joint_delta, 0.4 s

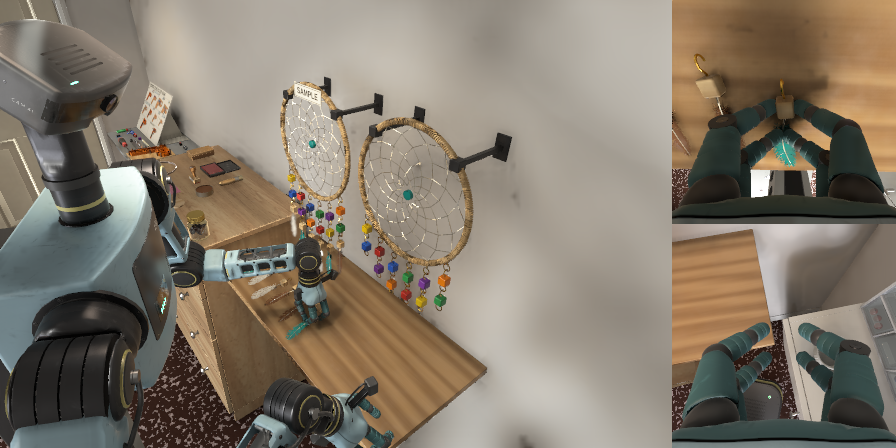R joints -7 40 -26 133 10 -70 125, 436 -175 162, 63 12 -77, 19 -98 0, 29, tips 19 -22 131, 19 23 131, -19 22 131, -19 -22 131. L joints 1 16 -8 97 16 -95 123, 410 264 23, 1 0 -100, 40 -92 0, 12, tips 19 15 130, 19 -13 130, -19 -8 128, -19 6 128. Torso joints 866. Base. Camera 269 -566 874, 21 82 -54, 97 -25 -1

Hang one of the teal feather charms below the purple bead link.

R500500500500500500500501i500500500m500500500r500500500 L426510438670351630560488t500487495i500523488m500513494r500488494 B500500500
